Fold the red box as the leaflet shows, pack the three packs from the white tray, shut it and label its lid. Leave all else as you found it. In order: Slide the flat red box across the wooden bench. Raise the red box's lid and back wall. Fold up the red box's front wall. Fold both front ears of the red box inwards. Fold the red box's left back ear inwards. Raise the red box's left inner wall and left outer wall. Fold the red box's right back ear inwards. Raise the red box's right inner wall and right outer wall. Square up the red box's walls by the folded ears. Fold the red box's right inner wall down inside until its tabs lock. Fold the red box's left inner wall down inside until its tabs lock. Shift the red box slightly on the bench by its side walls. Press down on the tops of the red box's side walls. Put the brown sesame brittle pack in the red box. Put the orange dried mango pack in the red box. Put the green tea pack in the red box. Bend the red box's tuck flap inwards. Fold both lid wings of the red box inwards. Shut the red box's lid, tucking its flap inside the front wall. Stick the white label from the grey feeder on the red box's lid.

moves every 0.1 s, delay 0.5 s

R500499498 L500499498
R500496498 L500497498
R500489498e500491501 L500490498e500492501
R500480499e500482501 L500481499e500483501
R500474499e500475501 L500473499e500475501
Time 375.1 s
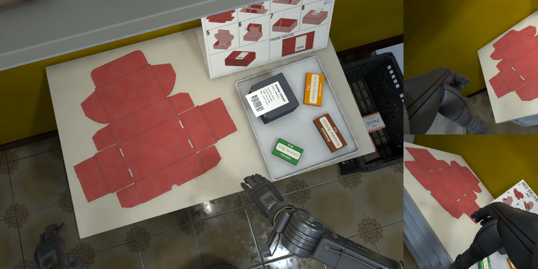C577 R538722257500600500444500583081t513490603i518589604m503590605r489590602l476588586e618680201 L433690231500600500556500417081t513510603i518411604m503410605r489410602l476412586e426651137

R500473499e500473501 L499473499e500473501
R500478498e500478501 L499478498e500478501
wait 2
L500498499
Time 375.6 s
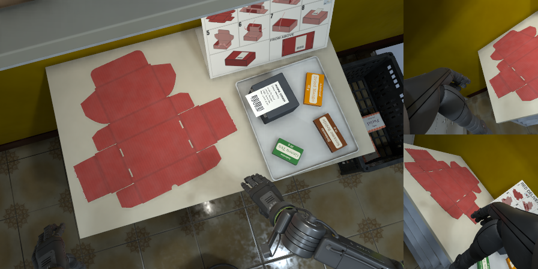C577 R538719257500600500444500583081t513490603i518589604m503590605r489590602l476588586e618675201 L433687231500600500556500417081t513510603i518411604m503410605r489410602l476412586e426646137

hold
hold
hold
hold
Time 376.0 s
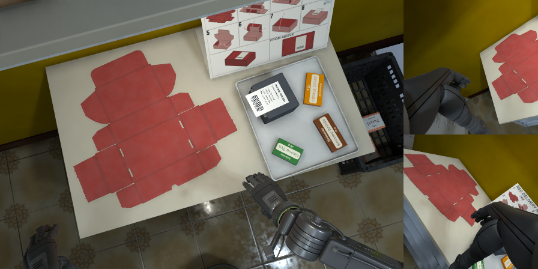C577 R538712257500600500444500583081t513490603i518589604m503590605r489590602l476588586e618670201 L433680231500600500556500417081t513510603i518411604m503410605r489410602l476412586e426641137

B504500496
B514501486
B526501474
B537501464
B545501456
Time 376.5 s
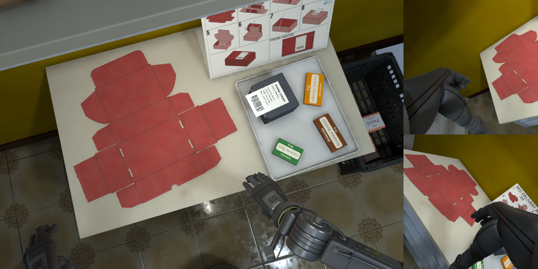C577 R538712257500600500444500583081t513490603i518589604m503590605r489590602l476588586e618670201 L433680231500600500556500417081t513510603i518411604m503410605r489410602l476412586e426641138

B551501450
R500499499 B552501448
B551501449
B546501454
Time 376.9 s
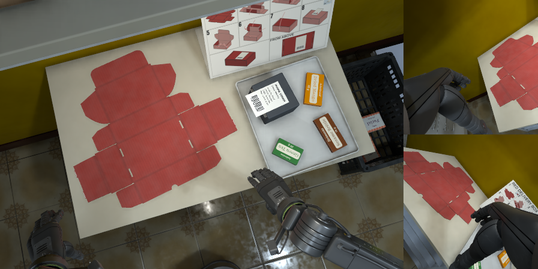C577 R543712263500600500450500587081t513490603i518589604m503590605r489590602l476588586e618670202 L436680244500600500550500414081t513510603i518411604m503410605r489410602l476412586e423641153

B538501462
B528501472
B516501484
hold
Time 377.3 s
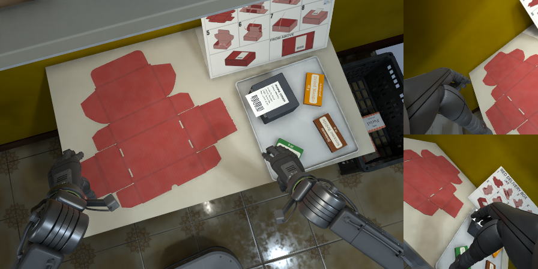C577 R552712277500600500463500593081t513490603i518589604m503590605r489590602l476588586e618670205 L444681275500600500537500407081t513510603i518411604m503410605r489410602l476412586e417641185

hold
hold
hold
hold
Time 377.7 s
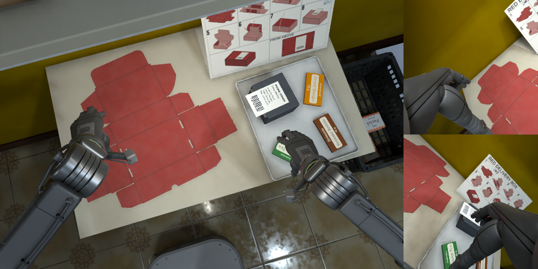C577 R559712285500600499472500596081t513490603i518589604m503590605r489590602l476588586e618670206 L451681292500600499528500404081t513510603i518411604m503410605r489410602l476412586e416641204

hold
hold
hold
hold
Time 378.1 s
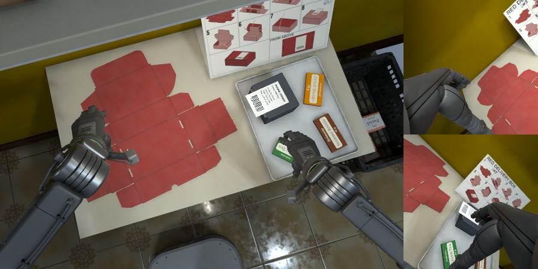C577 R559712284500600500472500596081t513490603i518589604m503590605r489590602l476588586e618670207 L451680291500600500528500404081t513510603i518411604m503410605r489410602l476412586e416641204

Li501500500r500506501l500501500
Lm501500500r500528499l501515506
Li502500500r501552479l504541500
Lm502500500r502549457l506553479
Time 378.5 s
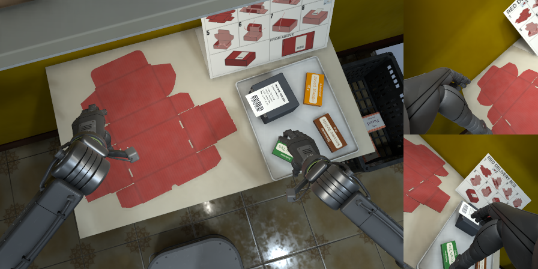C577 R559712284500600500472500596081t513490603i518589604m503590605r489590602l476588586e618670207 L451680291500600500528500404081t513510603i518411604m503410605r489410602l476412586e416641204

Lr501528459l504538462
Lr500505475l501516465
Lr501500491l500500483
Lr500500496l501500495
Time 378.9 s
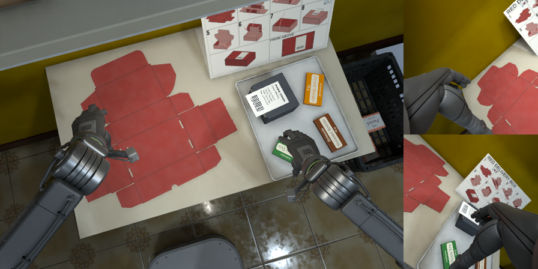C577 R559712284500600500472500596081t513490603i518589604m503590605r489590602l476588586e618670207 L451680292500600500528500404081t513510603i519411604m504410605r491439600l478429591e416641204

Rt503501501i500502499 Ll501500498
Rt526517502i501508496m500506499r500502499 Lr500500498
Rt547543492i503521488m500515496r499510496l498503498 Ll500500498
Rt547567476i504528481m500529488r498517493l495508494
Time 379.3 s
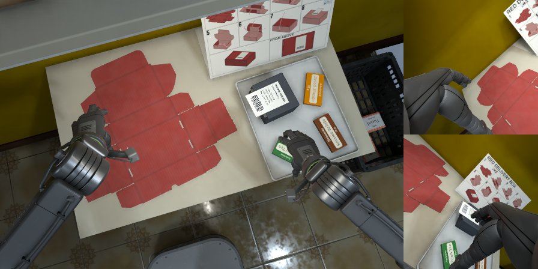C577 R559712284500600500472500596081t513490603i518589604m503590605r489590602l476588586e618670207 L451680292500600500528500404081t513511603i520411604m505410605r491466559l481468553e416641204

Rt519576461i504525480m500529486r496527483l492513489
Rt492560466i502513488m500523485l492514486
Rl494509490
Rt489513493i500502498m501503497r500502498l498502498
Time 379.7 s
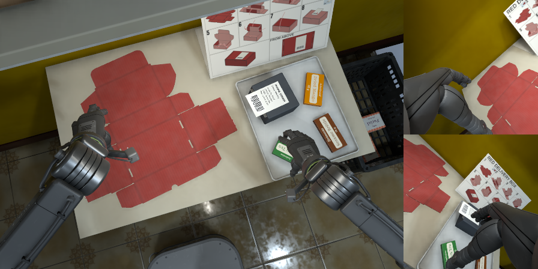C577 R559712284500600500472500596079t537504605i519595602m503596604r489593601l476588586e618670207 L451680292500600500528500404081t513511603i520411604m505410605r491467556l482467551e416641204

Rt494504499i500490505m501493505r500497503l499501499
Rt500499501i498470509m501473513r501484510l501494504
Rt501497502i498459505m500456509r502464511l503479509
Rt500498502i498463495m500456501r503456503l505464505
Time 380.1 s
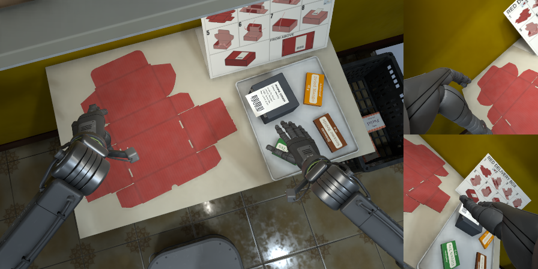C577 R559712284500600500472500596028t555581565i522617586m503627588r486619585l468601575e618670207 L451680292500600500528500404081t513511603i520411604m505410605r491467555l482467550e416641204

Rt504496502m500469494r502465495l504466498
Rt503498501
hold
Ri500499500m500499499r500497498l501497497
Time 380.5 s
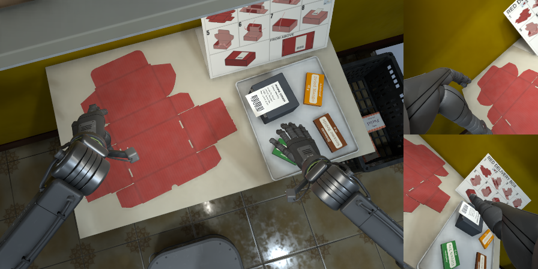C577 R559712284500600500472500596000t551584565i520589595m504601600r487602595l469593580e618670207 L451680292500600500528500404081t513511603i520411604m505410605r491467555l482467550e416641204

R500500499
R500501499500501501500
R501505499499503503500e503510501
R501509500499505506500e505518501
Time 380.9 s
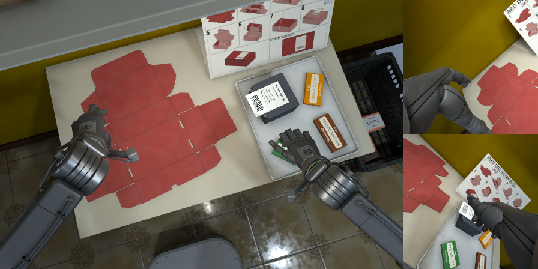C577 R559712284500600500472500596000t554581567i519568588m504571594r489568590l472560579e618670207 L451680292500600500528500404081t513511603i520411604m505410605r491467555l482467550e416641204

R500514501498507509500e506528504
R496519503498509511500e506534506
R488524504497509513500e504542512
R477527506496508514500e501547520
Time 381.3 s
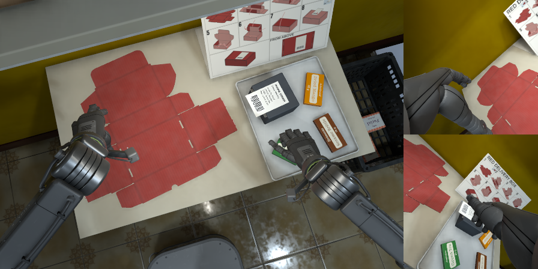C577 R559713284499600499473500596000t554581567i519567588m504571593r489566589l473558576e618671207 L451680292500600500528500404081t513511603i520411604m505410605r491467555l482467550e416641204

R463528507496506514500e494551529
R449526507496504513500e487551539
R435522507497501511500e479540547 L499500499
R424516505499499508500e470529554
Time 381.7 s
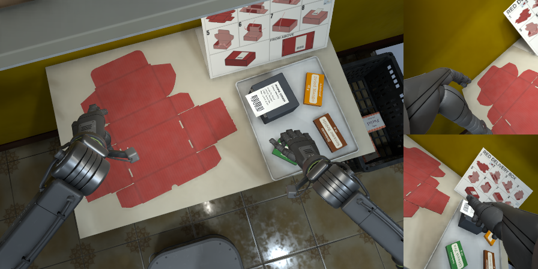C577 R558719285487599497482500598000t554581567i519567588m504571593r489566589l473558576e620680208 L451680291500600500528500404081t513511603i520411604m505410605r491467555l482467550e416641204

R416508502501496504500e463514559
R414502498504494500500e457500560
R417496496507493497500e452487558
R424492494510493493500e450474553 Le500501501
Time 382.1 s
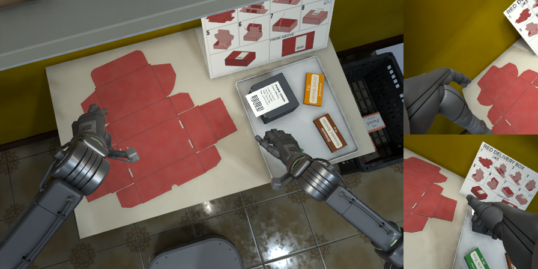C577 R547727287473596494487503599000t554581567i519567588m504571593r489566589l473558576e618693215 L451680292500600500528500404081t513511603i520411604m505410605r491467555l482467550e416641204

R435489494513494491500e450464545 Le501501502
R447488494516496489500e452457536
R459487496517497489500e456453526
R470487499517499489500e462453518
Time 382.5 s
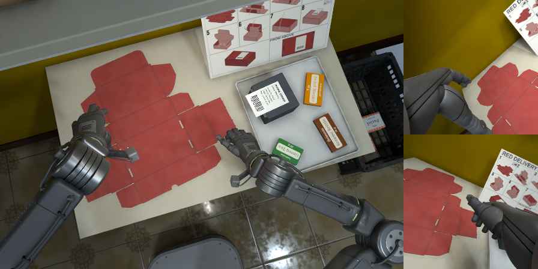C577 R516730288470595494482500598000t554581567i519567588m504571593r489566589l473558576e603699238 L451680292500600500528500404081t513511603i520411604m505410605r491467555l482467550e416641204

R479487501516499490500e467457511
R487488503514500491500e473464506
R492491503511500493500e480473503
R496494502e488483501
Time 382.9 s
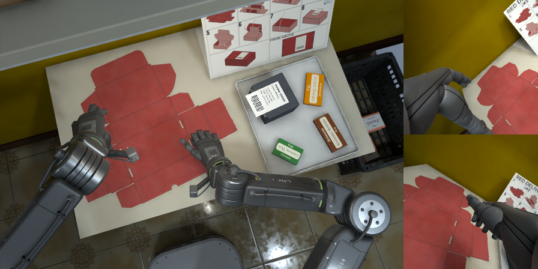C577 R498726287481598508475488596000t554581567i519567588m504571593r489566589l473558576e588686251 L451680292500600500528500404081t513511603i520411604m505410605r491467555l482467550e416641204

hold
R500498499
hold
hold
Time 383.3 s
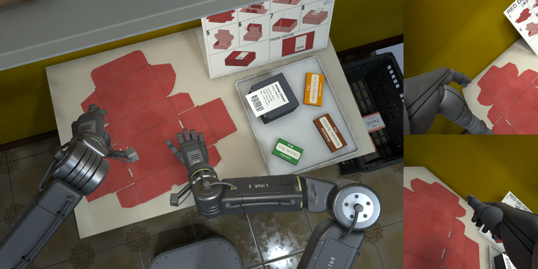C577 R492723288491597524473475593000t554581567i519567588m504571593r489566589l473558576e578674253 L451680292500600500528500404081t513511603i520411604m505410605r491467555l482467550e416641204

hold
hold
hold
R500499498
